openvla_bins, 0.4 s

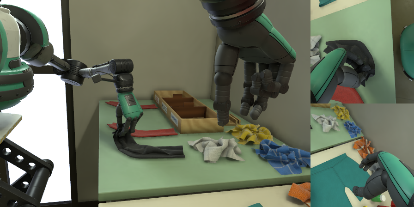R 117 11 354, -5 96 26, 78 -13 62, 49, tips 15 15 125, 23 79 126, 6 79 126, -10 40 66, -22 39 59. L -118 95 863, -31 81 50, -63 -57 53, 0, tips 17 -45 122, 24 -58 125, 5 -52 122, -10 -43 56, -22 -42 51. Base. Camera 377, 4 -96 -26

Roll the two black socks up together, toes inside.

128 128 128 128 128 128 131 128 128 128 128 128 128 128 128 128 128 128 128 128 128 128 137 129 118 158 124 154 0 128 127 128 128 128 128 128 128 128 128 128 128 128 128 128 128 128 128
